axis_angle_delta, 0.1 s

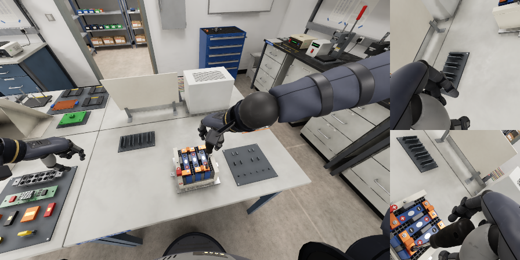R 412 -73 302, 0 -1 -100, 83 55 -1, 44, tips 15 17 125, 24 76 126, 6 76 125, -10 40 66, -22 39 59. L 389 400 243, 0 0 -100, -82 58 0, 19, tips 15 -23 125, 16 -70 125, 6 -43 74, -10 -40 66, -21 -39 59. Base. Camera 129 -5 674, 67 -4 -74, -5 -100 0

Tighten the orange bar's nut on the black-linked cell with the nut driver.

right position: 0.2 0.1 0.1; rotation: 0.01 0.02 1.00 16.8; gripper: 4.4; thumb: 0.0 0.0 0.0; index: 0.0 0.0 0.0; middle: 0.0 0.0 0.0; ring: 0.0 0.0 0.0; little: 0.0 0.0 0.0
left position: 0.0 0.1 0.0; gripper: 1.9; thumb: 0.0 0.0 0.0; index: 0.0 0.0 0.0; middle: 0.0 -0.1 0.0; ring: 0.0 0.0 0.0; little: 0.0 0.0 0.0
base: 0.0 0.0 0.0
